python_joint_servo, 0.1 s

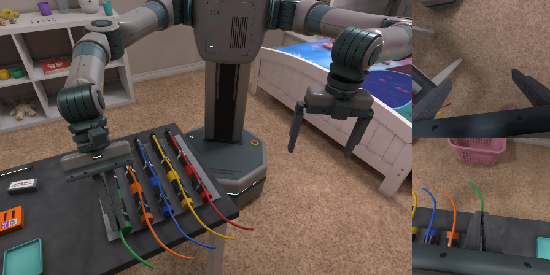R joints 91 18 -94 40 -80 57 -14, 930 -171 828, 44 29 -85, 55 -83 0, 5. L joints 96 39 -86 83 93 -98 44, 687 276 883, 0 0 -100, 0 100 0, 128. Torso joints 541. Camera 1230 51 1325, -77 -9 -63, -13 99 1
right.servo_j([1.585, 0.319, -1.635, 0.703, -1.392, 0.994, -0.240])
right.gripper.move(0.005)
left.servo_j([1.671, 0.683, -1.494, 1.449, 1.629, -1.717, 0.773])
left.gripper.move(0.128)
torso.move(0.541)

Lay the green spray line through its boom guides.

right.servo_j([1.603, 0.327, -1.642, 0.751, -1.401, 0.999, -0.197])
right.gripper.move(0.000)
left.servo_j([1.671, 0.682, -1.494, 1.447, 1.629, -1.717, 0.772])
